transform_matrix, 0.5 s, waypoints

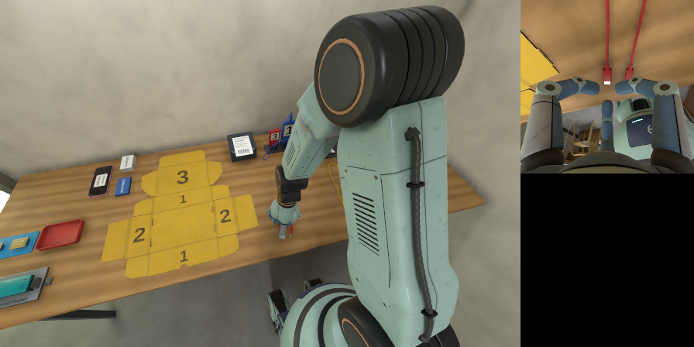R 272 56 821, -17 6 -98, -78 -62 9, 26, tips 0 -21 132, 18 10 133, -18 11 133. Base. Camera 43 192 1509, 56 -14 -82, -24 -97 0
matrix: 0.608 -0.776 -0.166 0.272 -0.779 -0.624 0.064 0.056 -0.154 0.090 -0.984 0.821; gripper: 0.026; thumb: 0.000 -0.021 0.132; index: 0.018 0.010 0.133; middle: -0.018 0.011 0.133
base: 0.000 0.000 0.000

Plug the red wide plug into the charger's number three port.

matrix: 0.614 -0.771 -0.166 0.275 -0.774 -0.630 0.065 0.055 -0.155 0.089 -0.984 0.786; middle: -0.018 0.011 0.132
